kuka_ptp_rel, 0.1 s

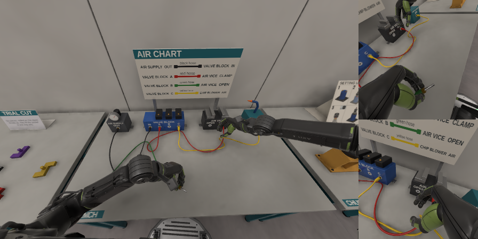R joints 98 56 -124 101 -114 20 -114, 530 -204 119, -3 42 -91, 100 8 1, 28, tips 15 25 124, 24 68 125, 7 68 125, -10 40 66, -22 39 59. L joints 19 32 -51 136 35 -85 45, 267 17 82, -31 -20 -93, -83 53 16, 8, tips 15 -34 124, 25 -57 125, 6 -58 125, -10 -43 56, -22 -42 51. Torso joints 457. Base. Camera 104 3 629, 71 4 -70, 5 -100 0

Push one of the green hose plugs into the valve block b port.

R: GRIP(27.4)
L: PTP_REL {A1 0.50, A2 -3.00, A3 -0.33, A4 -1.41, A5 -2.92, A6 -2.41, A7 3.60}
L: GRIP(0.0)
